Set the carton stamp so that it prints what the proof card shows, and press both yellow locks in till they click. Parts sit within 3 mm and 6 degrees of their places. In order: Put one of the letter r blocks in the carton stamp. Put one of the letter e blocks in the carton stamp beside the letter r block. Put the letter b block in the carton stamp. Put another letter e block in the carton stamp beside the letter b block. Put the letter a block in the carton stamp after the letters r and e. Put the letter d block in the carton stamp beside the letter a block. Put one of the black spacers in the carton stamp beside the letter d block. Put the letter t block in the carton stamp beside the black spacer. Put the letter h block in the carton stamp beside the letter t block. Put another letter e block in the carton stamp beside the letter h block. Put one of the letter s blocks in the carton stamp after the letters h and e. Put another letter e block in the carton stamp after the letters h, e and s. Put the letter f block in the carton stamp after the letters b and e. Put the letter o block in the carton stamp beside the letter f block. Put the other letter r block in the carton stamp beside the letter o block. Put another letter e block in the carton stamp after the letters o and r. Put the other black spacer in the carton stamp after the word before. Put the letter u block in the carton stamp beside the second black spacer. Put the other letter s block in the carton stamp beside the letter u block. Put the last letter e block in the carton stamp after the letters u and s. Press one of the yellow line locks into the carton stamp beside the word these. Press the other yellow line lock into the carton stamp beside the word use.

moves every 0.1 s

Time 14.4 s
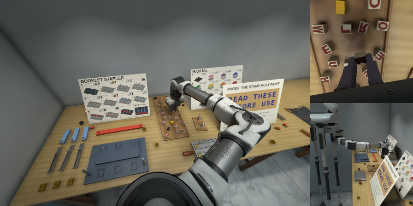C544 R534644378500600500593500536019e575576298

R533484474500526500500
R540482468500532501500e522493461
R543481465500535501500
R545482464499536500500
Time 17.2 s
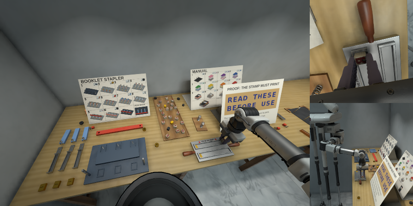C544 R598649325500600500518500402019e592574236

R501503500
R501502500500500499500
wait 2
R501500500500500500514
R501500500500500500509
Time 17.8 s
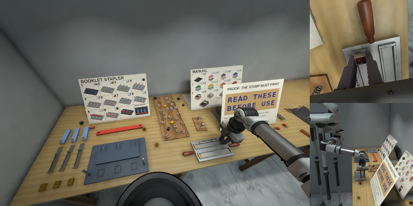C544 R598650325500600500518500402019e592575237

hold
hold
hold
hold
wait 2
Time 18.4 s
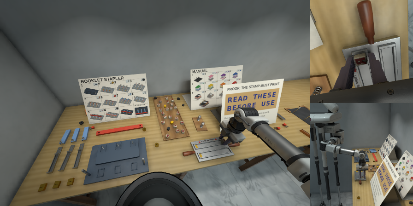C544 R599650325500600500518500402028e592575237

R500496500
R500491500
R500487500e499496498
R498486502e500498501
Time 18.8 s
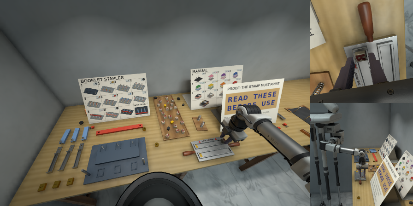C544 R599646325500600500518500402028e591573236

R490486510500503500500e500494507
R481484519500506500500e501492517
R471482528500509500500e500490526
R465478534500510500500e499486534
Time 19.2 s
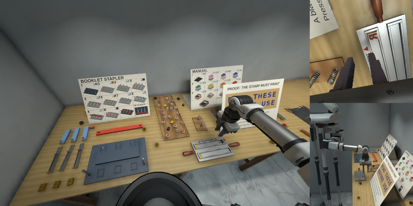C544 R589638334500600500508500400028e592569243

R462477536500511500500e498489537
R461477538500512500500e496488540
R460482539500512500500
R460488540500512500500
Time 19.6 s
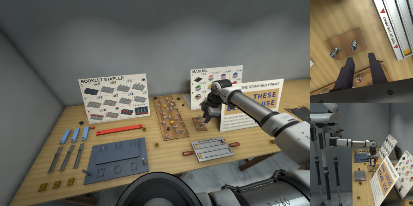C544 R575630348501600500493500400028e590565260

R459502540500512500500
R460516539501511500500
R461524538501511500500
R462525537500511500500
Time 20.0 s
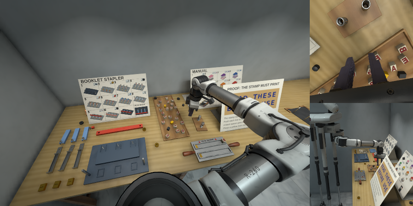C544 R557635365500600500476500403028e584566280

R465524534500511500500
R469522530501510500500
R477517523501507500500
R484511515501505500500
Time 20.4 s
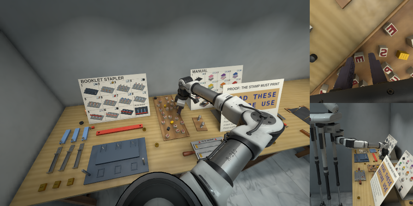C544 R544644378500600499462500407028e577571295

R491506509
R495503505
R498501502500500500500
hold
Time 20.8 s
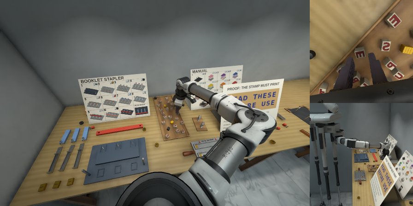C544 R541646380500600500460500408028e575573298

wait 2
R501506501
R501512501
R501514501
R500512500
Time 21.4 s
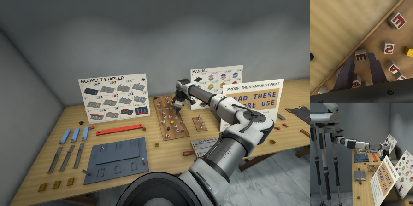C544 R542649381500600500460500408028e575575299

R500508500
R500505500
hold
hold
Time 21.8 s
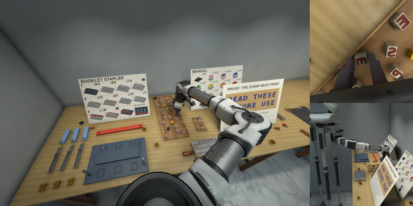C544 R542652381500600500460500408028e575576299

R500500500500501500472
hold
hold
hold
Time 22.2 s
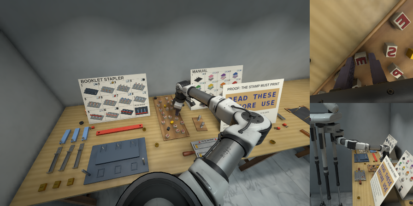C544 R542652381500600500459500409024e575576299

hold
hold
hold
hold
R500494500
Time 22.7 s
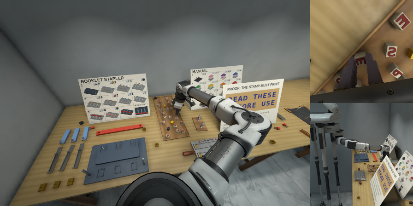C544 R542652381500600500459500409019e575576299

R499488500
R500483500
R501481498500499500500
R509481490500497500500
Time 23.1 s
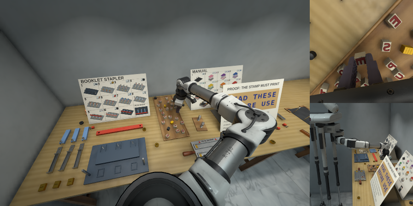C544 R542645380500600500460500408019e575572298

R518481481500494500500
R526479472500492501500
R531476467499490501500
R534473464499489500500e518488458
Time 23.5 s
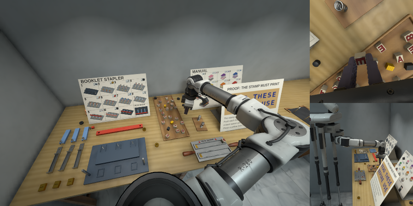C544 R554635368500600500472500404019e582567285

R534474462500488500500e516489456
R535478461500488500500e514490454
R537484460499488500500e512494453
R537499459499488500500
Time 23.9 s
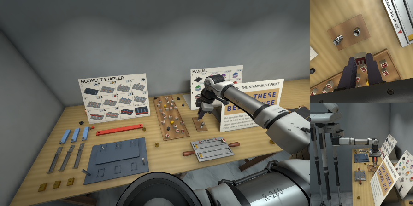C544 R567627353500600501488501401019e588563265

R537513460499488500500
R537522461499489500500
R536524462500489500500
R532522464500489500500
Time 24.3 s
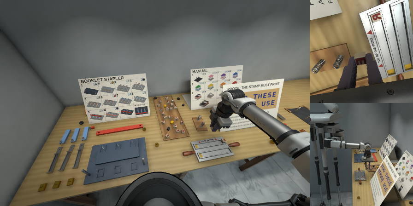C544 R585636334500600500507500400019e591567247

R528520468500490500500
R522515476500493500500
R516511483500495500500
R509506491
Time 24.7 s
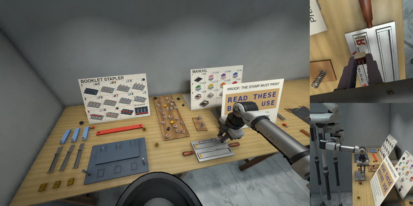C544 R593642325500600500517500401019e591571236

R504503496
R502501498
hold
R500500500
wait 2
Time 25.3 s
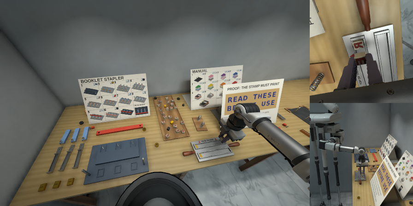C544 R594642324500600500517500401019e591571235

R500506500500499500500
R500511500
R500514500
R500512500
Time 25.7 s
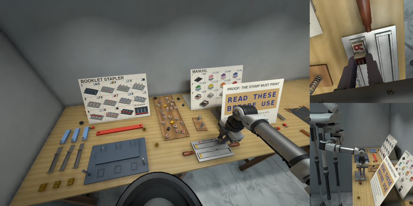C544 R594646324500600500518500402019e591573235

R501509501
R503506501
R502504500
R501503500
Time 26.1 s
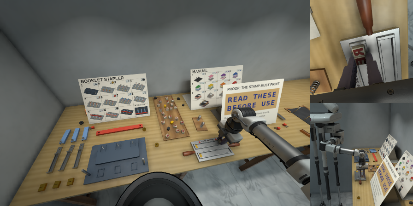C544 R595649324500600500518500402019e591575235

R500502500
R500501500
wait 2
R500501500500500500515
R500501500499500500509
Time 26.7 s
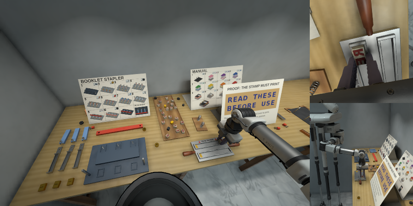C544 R595649324500600500518500402019e592575235

hold
R500501500500500500500
hold
hold
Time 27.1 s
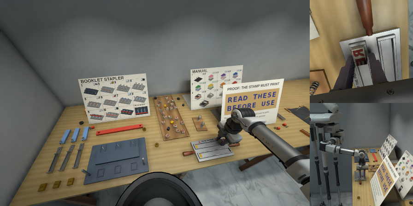C544 R595650324500600500518500402028e592575236

hold
hold
R500495500
R500491500
R500487500
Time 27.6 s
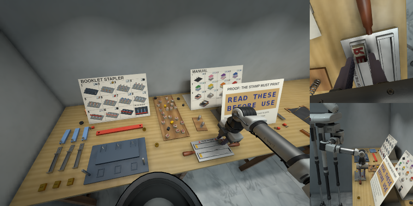C544 R595647324500600500518500402028e591574235

R498487501
R485489505500501500500
R470493511500502500500
R455496516500502500500e501498519
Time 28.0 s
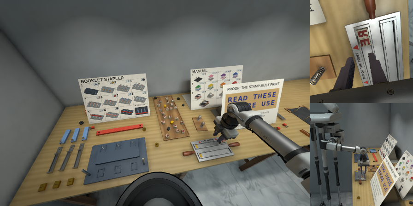C544 R586643327500600500516500401028e591571237

R446498520500502500500e502502525
R441500521500503500500e501501532
R440501522500503500500
R444504520500503500500
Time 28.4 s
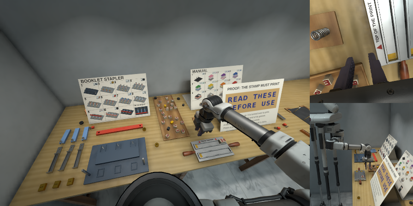C544 R561643336501600500512500401028e592571251

R451505518
R463506513500502501500
R474505509
R485503505
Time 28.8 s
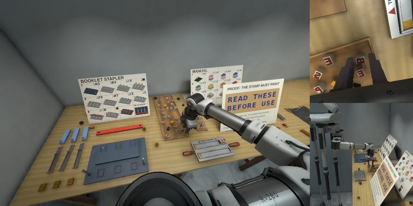C544 R547645341500600500510500400028e590572263

R493501502
R498501501
hold
R500500500
hold
R500501500
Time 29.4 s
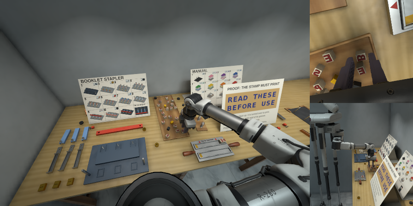C544 R545646342500600500510500400028e590572265

R500506501500501500500
R499512501
R499513501
R500512500
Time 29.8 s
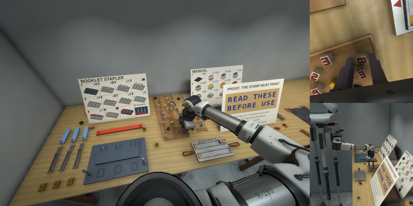C544 R545649342500600500509500400028e590574266

R500509500
R500505500
hold
hold
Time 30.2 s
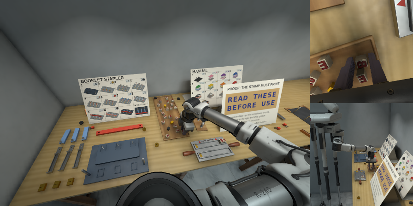C544 R545652342500600500509500400028e590575266

R500500500500500500472
hold
hold
hold
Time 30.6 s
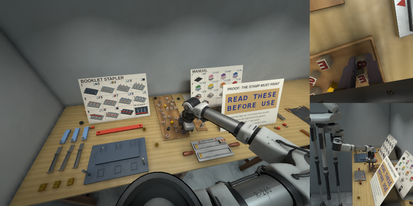C544 R545652342500600500509500400019e590575266

hold
hold
R500495500
R500489500
R500483500
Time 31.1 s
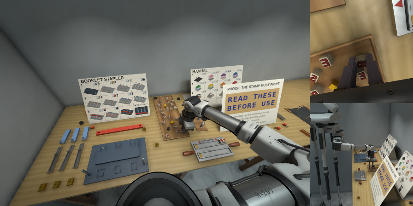C544 R545649342500600500509500400019e590574266

R501481499500499500500
R506486497500490500500
R512492494500480500500
R517495491500471500500e503501483
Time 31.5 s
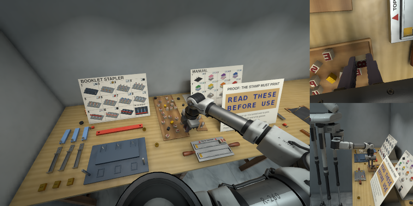C544 R549644340500600500529500404019e590571263

R521495489500465500500e504502478
R523495488500462500500e503501478
R524496487500460500500e502500478
R524497487499460500500e502501478
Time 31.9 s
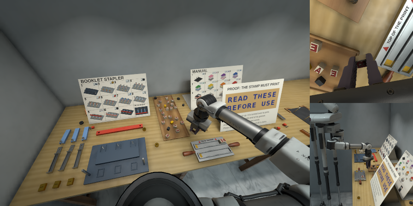C544 R558642335500600500576500435019e592571253

R524497487500460500500
R524498487500459500500
R524499487500459500500
R523499488500459500500
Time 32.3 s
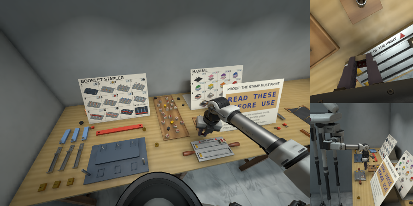C544 R567641330500600500598500482019e592572244

R523499487500460500500
R524500487500460499500
R524500487500459500500
R524500487499459500500
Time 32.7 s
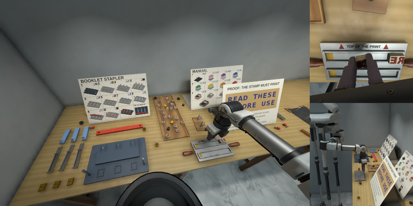C544 R579641324500600500588500547019e591572236

R524500487499460500500
R524500488500460500500
R524501488500459500500e498506483
R524501487500459500500e498507485
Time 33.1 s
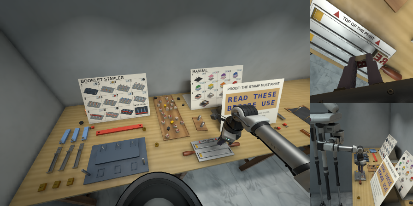C544 R589641319500600500546500589019e591573230

R523501487500460500500
R522501488500463500500
R519502490499467500500
R515502492499475500500
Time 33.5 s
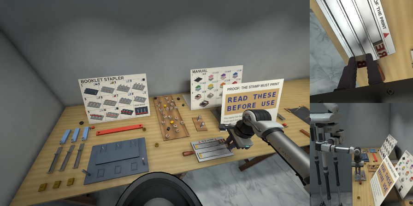C544 R598642314500600500497500600019e590575225

R510502494500482500500
R506501497500489500500
R503500499500495499500
R501500500500498500500
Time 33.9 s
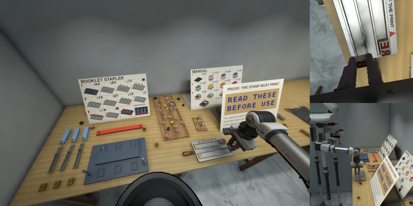C544 R600642312500600500483500598019e589575224

hold
hold
hold
R500506500
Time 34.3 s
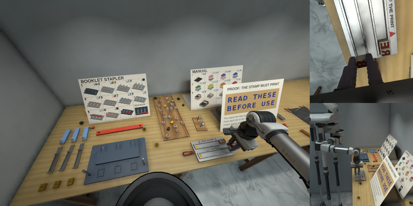C544 R600642312500600500482500598019e589576224

R500512500
R499514500
R500513500
R501509500
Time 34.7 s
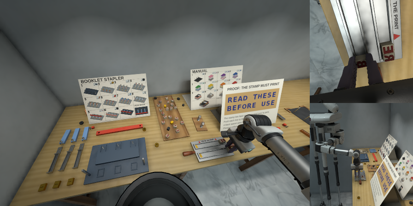C544 R600648312500600500482500598019e590578224

R503506501
R502504500
R501503500
R500502500
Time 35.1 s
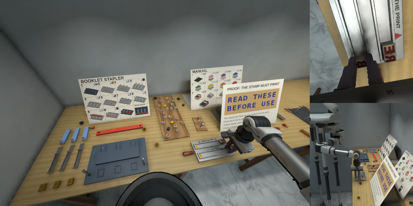C544 R601650313500600500482500598019e590579224

hold
hold
R500501500500500500515
R500501500500500500509
hold
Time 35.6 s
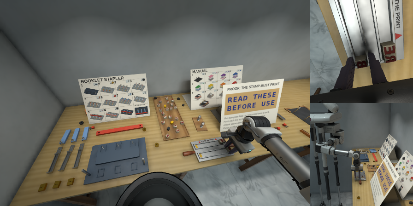C544 R601650313500600500482500598027e590579224

hold
hold
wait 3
R500495500
R500491500
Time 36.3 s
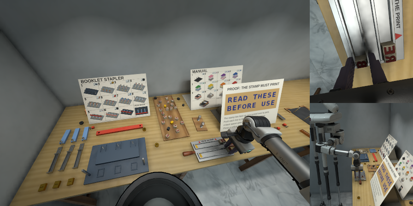C544 R601649313500600500482500598028e590579224

R500487500
R498486501500501500500
R487489506500509500500
R474494513500517500500
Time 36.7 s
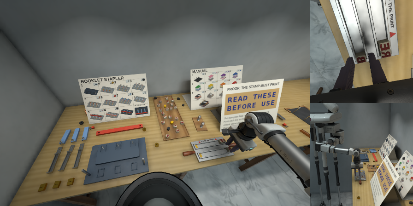C544 R600644313500600500485500599028e590576224

R462497519500525500500
R454498522500531500500e504500523
R449499524500534500500e505502526
R447500525501535500500
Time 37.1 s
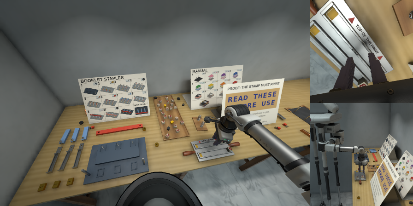C544 R580643322500600500530500596028e591576234

R447500526501535500500
R447501525500535500500
R448500525500536500500
R449502525500535500500
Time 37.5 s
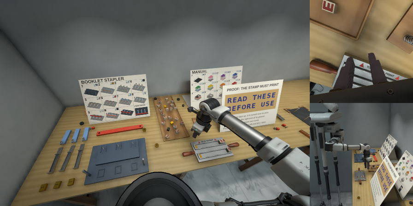C544 R558644333501600500573500568028e592577251

R452504523500533500500
R457505520501529500500
R468505515501522500500
R478504510500515501500
